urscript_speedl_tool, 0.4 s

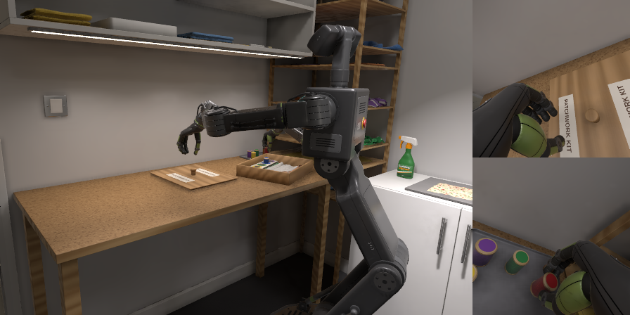R 198 393 2034, -6 98 17, -35 -18 92, 23, tips 15 28 124, 24 66 125, 7 66 125, -10 41 57, -21 40 52. L -196 317 1511, 0 100 0, 91 0 -42, 31, tips 15 -24 124, 21 -70 125, 4 -70 126, -13 -70 122, -27 -72 109. Base. Camera 453, 1 22 98, 100 -3 0

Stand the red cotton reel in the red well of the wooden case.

speedl(in_tool([0.035, -0.026, -0.130, 0.00, 0.02, -0.10]), a=5) # right
rq_move(232) # right
set_thumb([-0.002, 0.003, 0.000]) # right
set_index([0.000, 0.000, 0.000]) # right
set_middle([0.000, 0.000, 0.000]) # right
set_ring([-0.002, 0.002, -0.001]) # right
set_little([0.000, 0.000, 0.000]) # right
speedl(in_tool([0.000, 0.000, 0.000, 0.00, 0.00, 0.00]), a=5) # left
rq_move(172) # left
set_thumb([0.000, 0.000, 0.000]) # left
set_index([0.000, 0.000, 0.000]) # left
set_middle([0.000, 0.000, 0.000]) # left
set_ring([0.000, 0.000, 0.000]) # left
set_little([0.000, 0.000, 0.000]) # left
set_base([0.000, 0.000, 0.000])
